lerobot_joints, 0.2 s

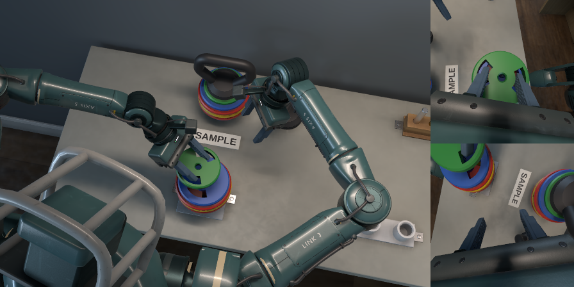R joints 94 50 -92 90 -69 89 -82, 474 -224 172, -16 27 -95, 85 52 0, 65. L joints 100 17 -105 104 -61 40 -33, 351 -118 164, -20 -62 -76, -96 29 1, 49. Torso joints 391. Base. Camera -74 -231 1335, 38 7 -92, 19 -98 1
{"right_j1.pos": 94.5, "right_j2.pos": 50.2, "right_j3.pos": -92.1, "right_j4.pos": 89.6, "right_j5.pos": -68.9, "right_j6.pos": 88.7, "right_j7.pos": -82.1, "right_grip.pos": 59, "left_j1.pos": 100.1, "left_j2.pos": 16.8, "left_j3.pos": -105.1, "left_j4.pos": 104.5, "left_j5.pos": -61.2, "left_j6.pos": 39.9, "left_j7.pos": -33.4, "left_grip.pos": 44, "t1.pos": 390.8, "forward.pos": 0.0, "left.pos": 0.0, "turn_left.pos": 0.0}

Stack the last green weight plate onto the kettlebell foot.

{"right_j1.pos": 94.8, "right_j2.pos": 46.3, "right_j3.pos": -92.4, "right_j4.pos": 81.7, "right_j5.pos": -72.3, "right_j6.pos": 92.2, "right_j7.pos": -93.6, "right_grip.pos": 59, "left_j1.pos": 101.6, "left_j2.pos": 14.2, "left_j3.pos": -106.2, "left_j4.pos": 105.1, "left_j5.pos": -63.0, "left_j6.pos": 37.1, "left_j7.pos": -28.3, "left_grip.pos": 35, "t1.pos": 390.9, "forward.pos": 0.0, "left.pos": 0.0, "turn_left.pos": 0.0}
